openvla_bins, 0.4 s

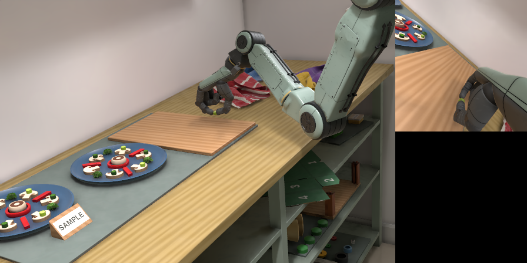R 54 -53 1829, 7 93 36, -90 -9 43, 1, tips 22 40 129, 25 67 131, 8 53 81, -13 50 72. Base. Camera 627, -10 -93 -34

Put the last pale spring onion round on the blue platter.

74 142 86 127 128 128 1 128 128 128 128 128 128 128 128 128 128 128 127 128 128 128
